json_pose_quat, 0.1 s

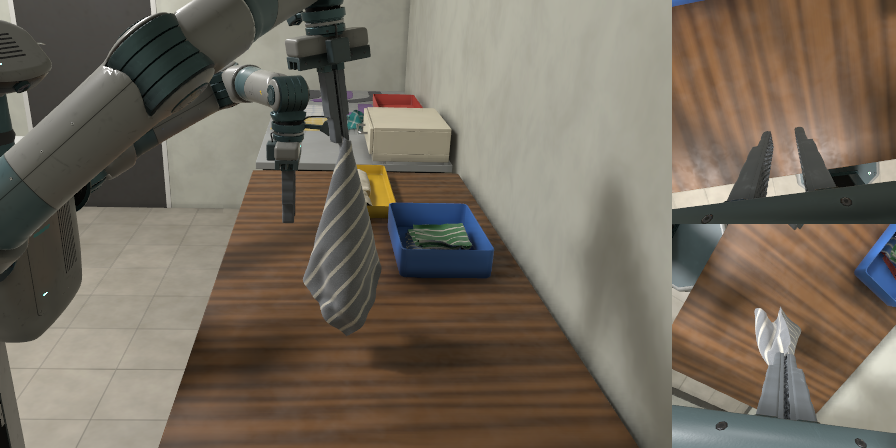R 619 40 417, 15 -1 -99, 87 48 13, 2. L 516 273 182, 0 0 -100, 0 -100 0, 30. Base. Camera 613 -1010 676, 0 93 -37, 100 1 2
{"right": {"position": [0.619, 0.040, 0.417], "rotation": [0.067, 0.507, 0.858, 0.035], "gripper": 0.002}, "left": {"position": [0.516, 0.273, 0.182], "rotation": [0.001, -1.000, -0.001, 0.000], "gripper": 0.030}, "base": [0.000, 0.000, 0.000]}

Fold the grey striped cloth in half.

{"right": {"rotation": [0.067, 0.507, 0.859, 0.035], "gripper": 0.000}}
